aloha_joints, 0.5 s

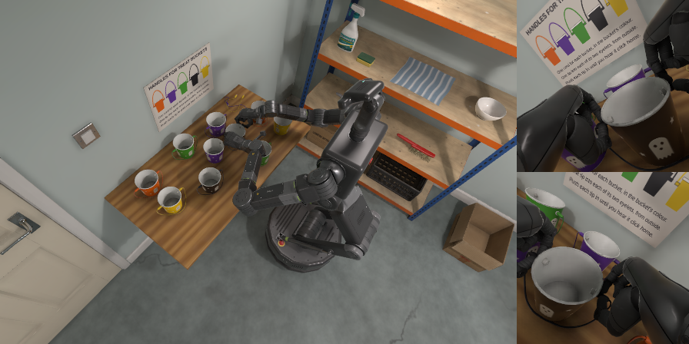R joints 41 15 -42 93 17 -65 39, 579 -32 878, 18 21 -96, 96 15 22, 0, tips 17 36 107, 19 56 109, 6 45 63, -10 43 56, -22 42 51. L joints 55 33 -79 103 -11 -68 91, 572 95 877, 53 -7 -84, -85 -8 -53, 0, tips 17 -36 106, 19 -55 108, 7 -45 63, -10 -43 56, -22 -42 51. Torso joints 301. Base. Camera -29 845 2143, 24 -46 -85, -83 -56 7
[0.960, 0.580, -1.384, 1.803, -0.188, -1.193, 1.589, 0.00, 0.017, -0.036, 0.106, 0.019, -0.055, 0.108, 0.007, -0.045, 0.063, -0.010, -0.043, 0.056, -0.022, -0.042, 0.051, 0.715, 0.270, -0.728, 1.624, 0.299, -1.143, 0.679, 0.00, 0.017, 0.036, 0.107, 0.019, 0.056, 0.109, 0.006, 0.045, 0.063, -0.010, 0.043, 0.056, -0.022, 0.042, 0.051, 0.301, 0.000, 0.000, 0.000]

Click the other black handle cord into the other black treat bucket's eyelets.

[0.961, 0.561, -1.383, 1.795, -0.190, -1.203, 1.585, 0.00, 0.020, -0.047, 0.100, 0.021, -0.041, 0.099, 0.007, -0.045, 0.062, -0.010, -0.043, 0.056, -0.021, -0.042, 0.051, 0.719, 0.254, -0.734, 1.617, 0.287, -1.148, 0.685, 0.00, 0.021, 0.055, 0.095, 0.022, 0.037, 0.096, 0.007, 0.045, 0.063, -0.010, 0.043, 0.056, -0.021, 0.041, 0.052, 0.301, 0.000, 0.000, 0.000]
